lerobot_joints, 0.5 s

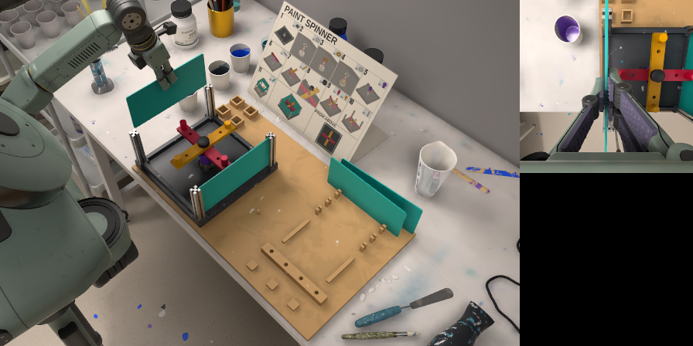R joints -98 106 58 101 71 102 -17, 586 305 260, 26 3 -97, 8 -100 -1, 2. Torso joints 590. Camera 146 -634 1195, 37 48 -80, 78 -62 -1
{"j1.pos": -97.8, "j2.pos": 105.5, "j3.pos": 57.8, "j4.pos": 101.3, "j5.pos": 71.1, "j6.pos": 102.5, "j7.pos": -16.7, "grip.pos": 2, "t1.pos": 589.8}

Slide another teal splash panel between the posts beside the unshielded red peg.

{"j1.pos": -96.8, "j2.pos": 105.8, "j3.pos": 59.3, "j4.pos": 100.8, "j5.pos": 71.1, "j6.pos": 103.2, "j7.pos": -16.8, "grip.pos": 0, "t1.pos": 589.8}
